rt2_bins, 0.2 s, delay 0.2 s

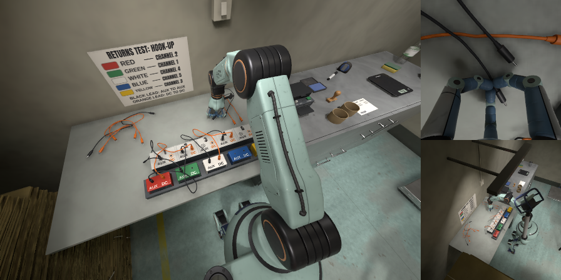R 576 -22 863, 0 0 -100, -92 38 0, 2, tips 0 -4 132, 11 6 132, -10 5 130. Base. Camera 39 189 1503, 51 -17 -85, -31 -95 0

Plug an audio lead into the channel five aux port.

0 128 128 128 128 128 128 213 128 128 128 128 128 128 128 128 128 128 128 128
